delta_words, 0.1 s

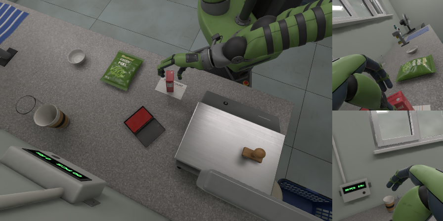R -178 350 599, 11 60 -79, -83 -39 -41, 118, tips 15 -28 141, 23 110 144, 6 110 144. L -5 602 361, -43 90 0, 90 43 0, 59, tips 15 -4 146, 23 -77 144, 6 -77 144. Camera 714, -5 94 33, 100 5 0

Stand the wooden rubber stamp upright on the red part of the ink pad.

R right 0 tipaway 0 L right 20 up 36 near 18 ccw 6t500500500i500500500m500501500
